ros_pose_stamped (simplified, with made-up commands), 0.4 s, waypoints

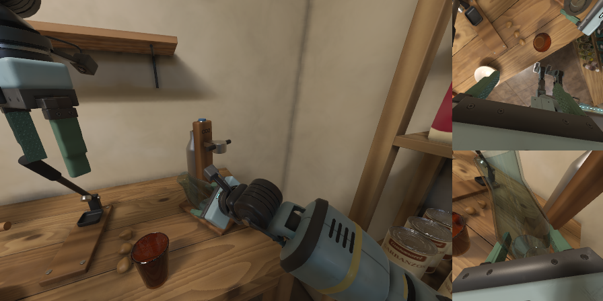R 545 255 137, 35 82 -45, 86 -9 51, 71. L 314 348 336, 0 0 -100, 0 -100 0, 110. Camera 220 38 426, 86 38 -34, 41 -91 0
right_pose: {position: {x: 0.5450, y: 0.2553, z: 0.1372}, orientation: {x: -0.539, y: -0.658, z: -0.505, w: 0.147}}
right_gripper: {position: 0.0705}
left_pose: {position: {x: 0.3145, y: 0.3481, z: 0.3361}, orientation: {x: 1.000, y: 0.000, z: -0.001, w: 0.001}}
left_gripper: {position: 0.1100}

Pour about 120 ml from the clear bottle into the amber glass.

right_pose: {position: {x: 0.5413, y: 0.2563, z: 0.1375}, orientation: {x: -0.513, y: -0.687, z: -0.503, w: 0.107}}
right_gripper: {position: 0.0606}
left_pose: {position: {x: 0.3148, y: 0.3482, z: 0.3364}, orientation: {x: 1.000, y: 0.000, z: 0.000, w: 0.000}}
